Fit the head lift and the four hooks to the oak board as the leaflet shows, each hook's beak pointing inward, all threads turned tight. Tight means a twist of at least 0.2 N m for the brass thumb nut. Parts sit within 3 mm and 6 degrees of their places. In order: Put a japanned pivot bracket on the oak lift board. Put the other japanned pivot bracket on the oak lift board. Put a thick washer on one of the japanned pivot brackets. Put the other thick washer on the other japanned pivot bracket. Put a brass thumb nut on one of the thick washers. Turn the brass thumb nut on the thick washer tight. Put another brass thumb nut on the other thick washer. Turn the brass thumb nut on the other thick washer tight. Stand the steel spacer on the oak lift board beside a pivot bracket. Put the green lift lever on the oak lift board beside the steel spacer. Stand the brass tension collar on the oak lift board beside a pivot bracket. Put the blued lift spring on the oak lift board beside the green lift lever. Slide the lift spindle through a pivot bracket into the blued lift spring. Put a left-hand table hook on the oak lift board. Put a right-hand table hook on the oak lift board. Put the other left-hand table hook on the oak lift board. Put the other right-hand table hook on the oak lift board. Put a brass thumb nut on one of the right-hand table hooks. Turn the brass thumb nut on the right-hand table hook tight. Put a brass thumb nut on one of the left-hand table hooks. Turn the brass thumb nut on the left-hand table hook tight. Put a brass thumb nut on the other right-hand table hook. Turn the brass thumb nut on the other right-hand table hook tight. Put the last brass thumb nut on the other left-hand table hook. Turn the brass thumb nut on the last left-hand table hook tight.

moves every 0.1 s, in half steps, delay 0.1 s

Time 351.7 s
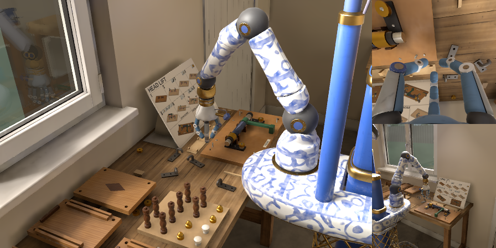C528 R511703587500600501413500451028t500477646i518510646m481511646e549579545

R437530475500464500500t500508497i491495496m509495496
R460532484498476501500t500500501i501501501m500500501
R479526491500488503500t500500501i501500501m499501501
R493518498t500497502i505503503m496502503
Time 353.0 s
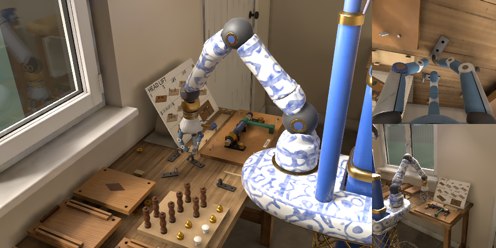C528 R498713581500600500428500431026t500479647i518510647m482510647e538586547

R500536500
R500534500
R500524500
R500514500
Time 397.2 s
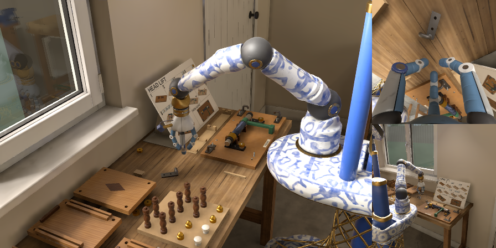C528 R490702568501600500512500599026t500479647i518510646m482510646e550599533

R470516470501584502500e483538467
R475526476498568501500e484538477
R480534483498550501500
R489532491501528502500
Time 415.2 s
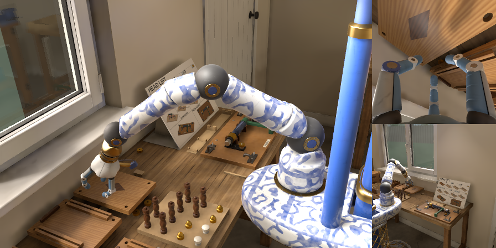C528 R417702511461590521473511404054t500465647i531517647m470517647e513606494

R484518500
R497508500500500503500
hold
hold
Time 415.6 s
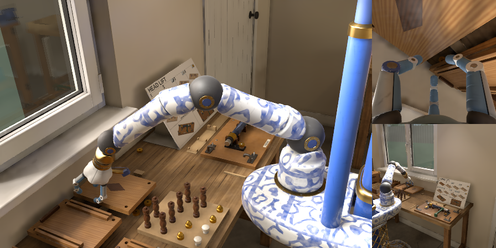C528 R412706510458588522472511405054t500465647i531517647m470517647e510611492

hold
hold
R500500503
hold
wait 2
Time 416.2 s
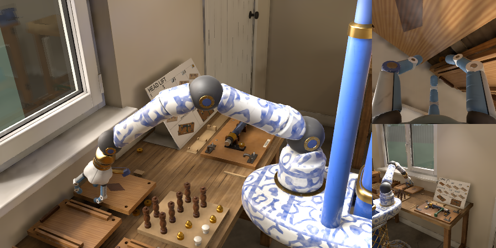C528 R412706511458588522472511405054t500465647i531517647m470517647e510611493

R500508500
R500516500
R501524502
R502528506
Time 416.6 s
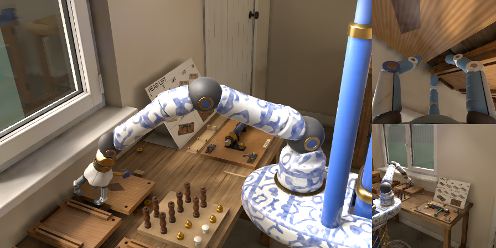C528 R412708511458588522472511405054t500465647i531517647m470517647e509612492

R505522512
R510510518
R512502524
R514500525
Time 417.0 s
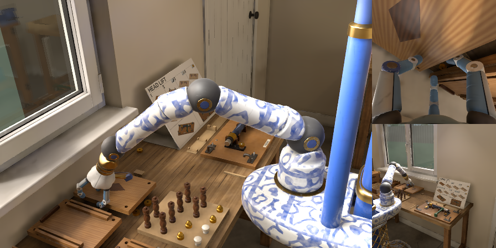C528 R413712513457588522472511405055t500465647i530520647m470517647e509613493

R514500525
R514500525
R510500521i502495499
R507500515i502494499
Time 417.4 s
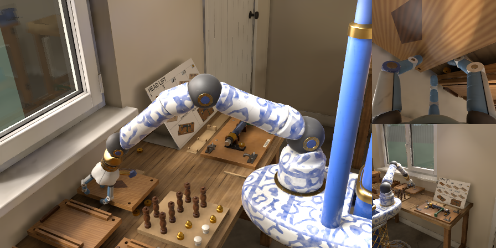C528 R416712518458588522472510405055t500465647i530521647m470517647e510611496

Ri502494499
Ri502493500
hold
Ri501495500
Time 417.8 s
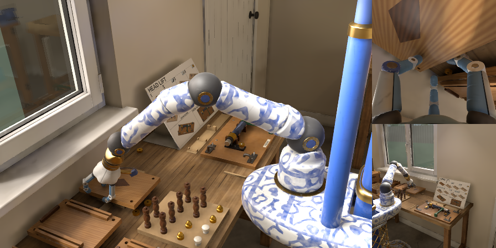C528 R417712519458588522472510405055t500465647i531518646m470517647e510611497

hold
hold
Ri500498500
hold
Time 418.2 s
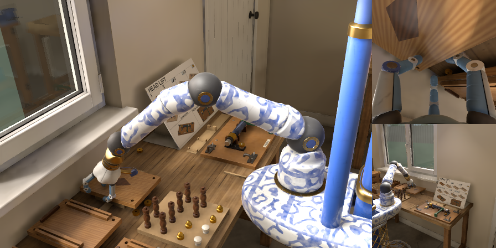C528 R417712519458588522472511405055t500465647i532516646m470517647e510611497

Ri499499500
R500498500
R499492498i499500500
R499482496i499501500
R499468496i499502500
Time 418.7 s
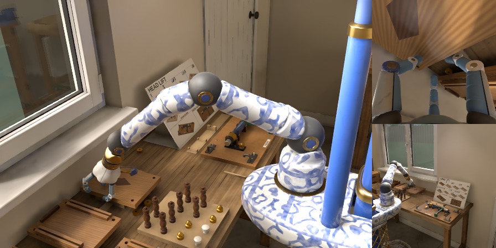C528 R417711519458588522472511405054t500465647i531515647m470517647e510610497

R499456496
R499450496
R497452497t500505500i496498500m504498500
R499466498t500511500i491495500m509495500
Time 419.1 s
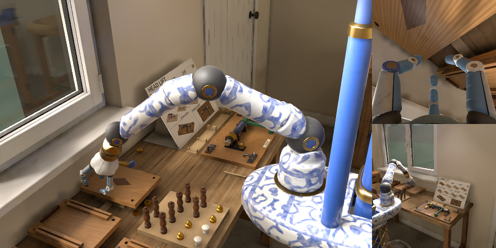C528 R416703518458588522472511405054t500465647i530517647m470517647e513606497

R499478498t500506498i493496498m507496498
R500490500t500501500i499500500m501499500
Rt500503500i497499500m503498500
Rt500509498i490495497m510494497
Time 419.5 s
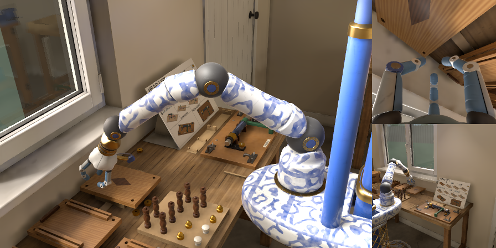C528 R416698518458588522472511405039t500472646i523513646m476514646e514604497

Rt500501500i500500501m501500500
Rt500502499i497498499m503498499 B500502500
Rt500498502i503501502m497502502 B500509500
Rt500499501 B500520501
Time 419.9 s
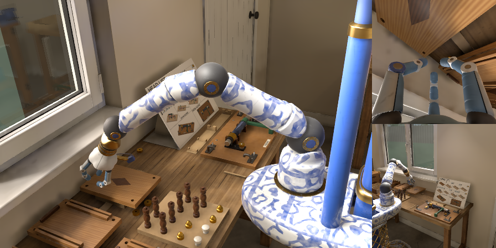C528 R416698518458588522472511405030t500477646i520511646m481511645e514604497

R499500496 B500531501
B500537502
B500539502
B500537501
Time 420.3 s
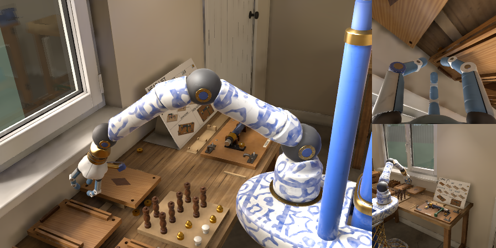C528 R409698504458588522472511404033t500475647i521512647m479512647e508604486

B500531501
B500520501
B500509500
hold
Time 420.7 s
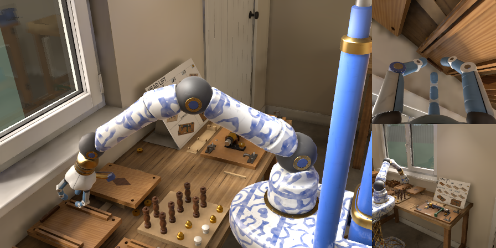C528 R403698493458588522473511404033t500475647i521512647m479512647e502604474

hold
hold
hold
R501500504496508501500
R502502509491520505500
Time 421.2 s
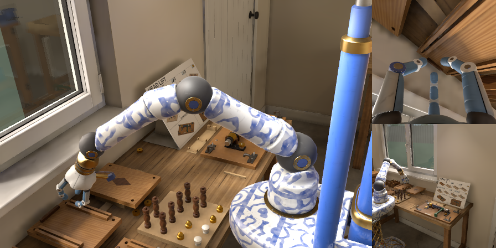C528 R403698494458588522473511404033t500475647i521512647m479512647e502604474

R502502514482536510500
R503504519475552513500
R504506523469564516500
R503506526466570518500
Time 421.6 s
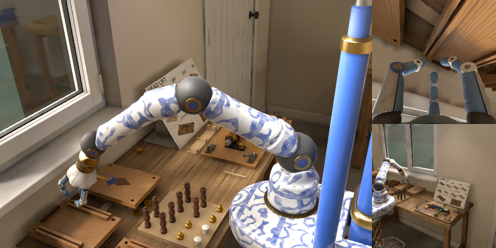C528 R404698497458588522448496415033t500475647i521512647m479512647e502604473

R504506530464574520500
R504506530463576518500
R505504527463574518500
R505504527464574520500
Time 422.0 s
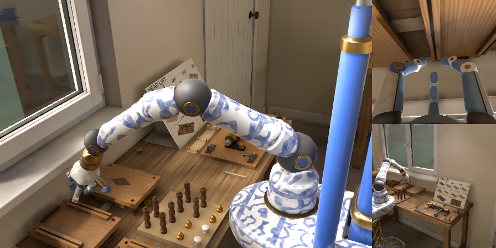C528 R405700503458588522414469460033t500475647i521512647m479512647e501605473

R505506527464576520500
R503506529464574520500
R503510529466570518500
R505512527469566516500
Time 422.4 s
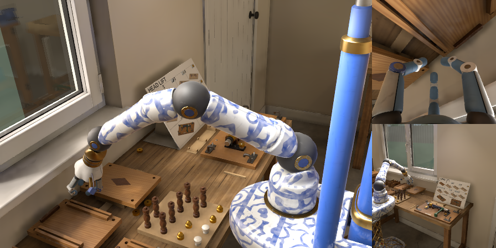C528 R406701509457588522415453523033t500475647i521512647m479512647e500607472

R503516519475552513500
R502522512482536510500
R502520509491520505500
R501516504
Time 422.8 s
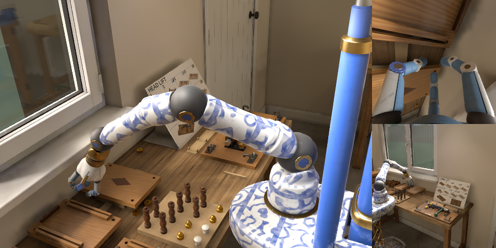C528 R406704513457588522435453560033t500475647i521512647m479512647e498610472

hold
R502502499500500500500
R502500499
hold
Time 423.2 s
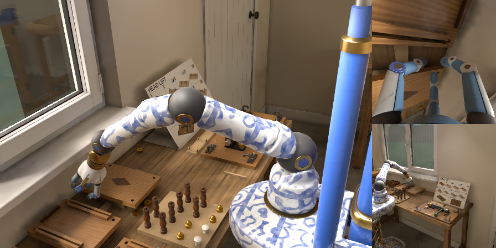C528 R406707514458588522440454565033t500475647i521512647m479512647e498611472

hold
R498506501
R496516501
R492524499
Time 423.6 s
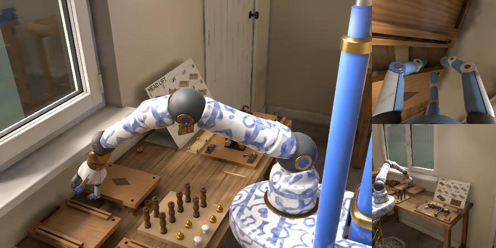C528 R406708514458588522439454565033t500475647i521512647m479512647e497611472

R489528493
R488522486
R487510482
R489504478
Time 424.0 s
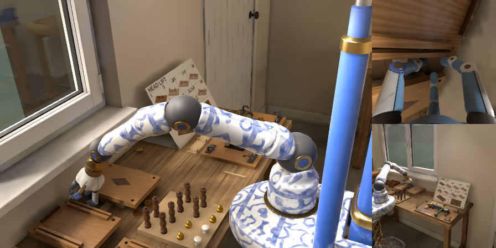C528 R404713512458588522439454565033t500475647i521512647m479512647e495616472

R489502475i501500500
R487500472i502499500
R485500473
R490502479e497512481
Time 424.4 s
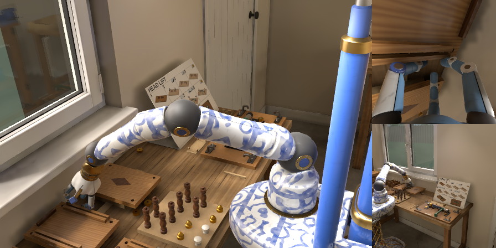C528 R401713507458588522439454565032t500476646i520513646m479512647e494618469

R491502484e497510484
Re499506490
hold
hold
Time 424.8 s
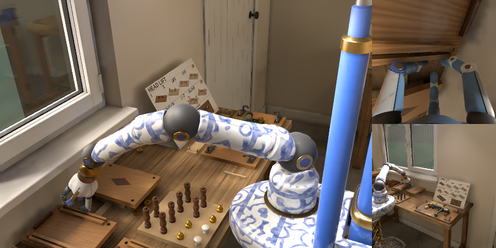C528 R400714505458588522439454565032t500476646i521512646m479512647e494619467

Rt500498501
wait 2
R499500498t500499500
hold
R499498496
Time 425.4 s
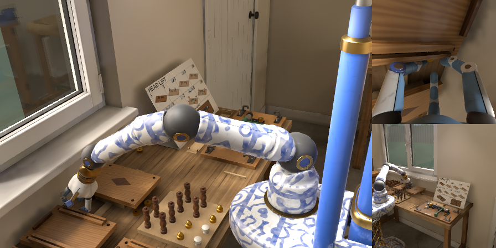C528 R400714505458588522439454565033t500475647i521512647m479512647e494620466

R499498496
hold
R499500498t500500499
Rt500501499
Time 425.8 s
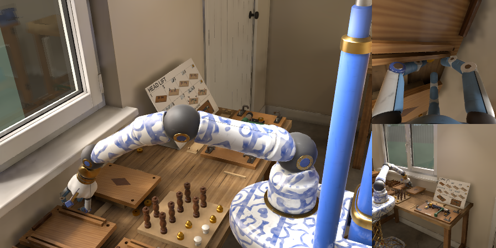C528 R400714504458588522439454565034t500475647i521512647m479512647e494620466

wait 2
R501494502
R503486503498500501500
R502480509497496503500
R502478512495490504500t500497501i503502500m497502500
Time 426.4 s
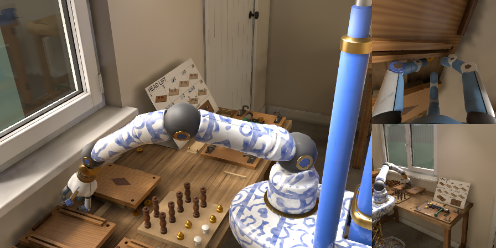C528 R400712504457588521439454565033t500475646i521512647m479512647e494619466

R497482513491482508500t500491501i508505500m492505500
R495486512486474512500t500486500i512507500m488507500
R493494514483468517500t500484500i514508500m485508500
R490500513483466520500t500485500i513508500m486508500
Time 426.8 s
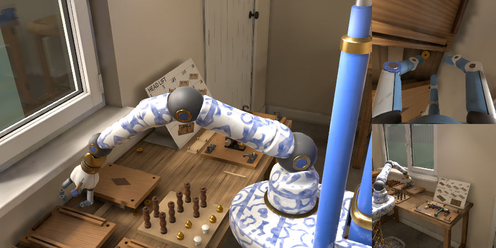C528 R399709506449586507433455559055t500464647i530518647m470518647e497612478

R487502513485468523500
R486504512485470523500i505503500
R485508507488476520500
R483510504492484515500
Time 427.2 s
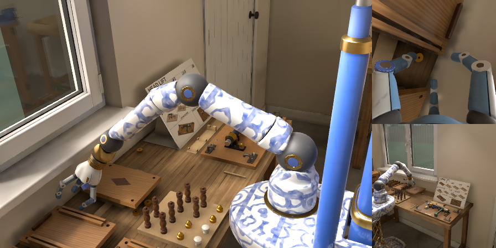C528 R396709508437576486428450548079t500452647i541524647m459524647e501613504

R484512500495490509500
R492512499
R496506498
R499502498
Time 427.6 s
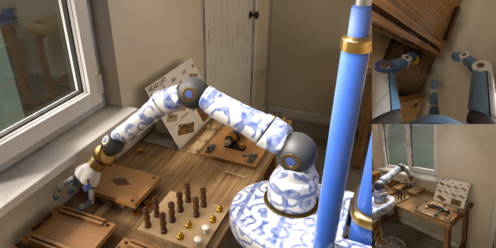C528 R393712508434572480428447545080t500452647i541524647m458524647e502620514

hold
hold
R500508500
R497518497
R488520495
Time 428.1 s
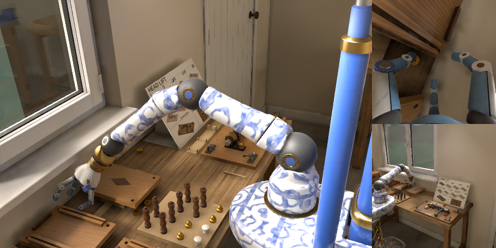C528 R393712508434572480428447545080t500452647i541524647m458524647e502621514

R481516493
R479514494
R481510503
R489504512
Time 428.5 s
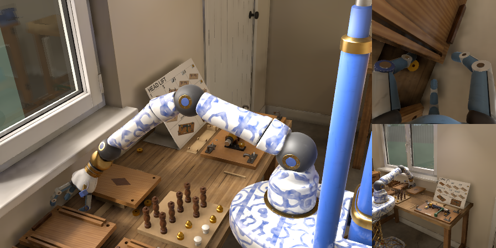C528 R390716506434572479428447545080t500452647i541524647m458524647e499626512

R500500521
R505500525
R503500519
R501500510
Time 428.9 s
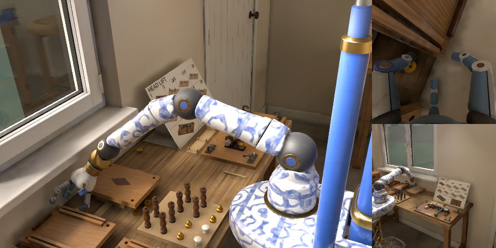C528 R388717510434572480428447545080t500452647i541524647m458524647e498628513

hold
hold
hold
hold
R503492497
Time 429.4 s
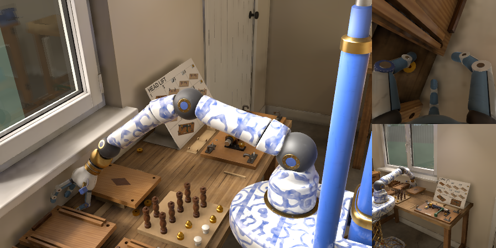C528 R388717511434572480428447545080t500452647i541524647m458524647e498629513

R508482494
R518470490
R529460488
R548456489
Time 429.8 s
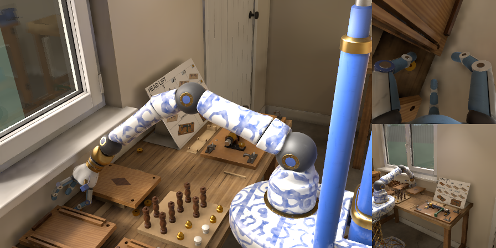C528 R391712510434572480428447545080t500452647i541524647m458524647e500624514

R559454490499500498500
R560448494499502490500
R554442499500508482500t500503500i498498500m502499500
R539428503501514473500t500508500i493496500m507496500
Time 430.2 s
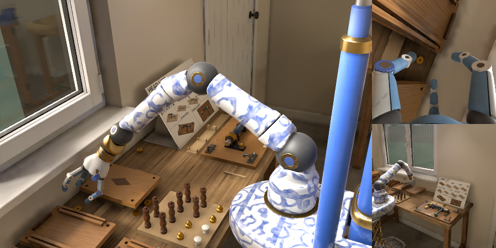C528 R402703508435574480428448546080t500452647i541524647m458524647e509609515

R529414510505520465500t500512500i490494500m510494500
R520406512507524458500t500512500i489494500m511494500
R516402513508528457500t500513500i489494500m511494500
R513410515511528460500t500512500i489494500m511494500
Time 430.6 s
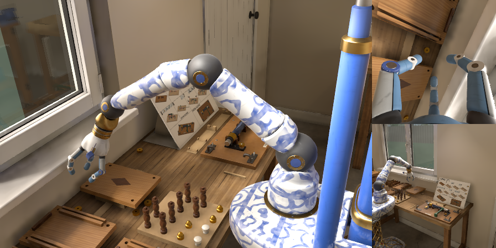C528 R410686510452587490424465555058t500463647i532519647m467519647e510596494

R510422512512524464500t500505498i495497498m506497498
R509444508509518474500t500513495i484491493m516490493
R507466505507512484500t500501500i499499500m501499500
R503482503t500508498i491494497m510494497
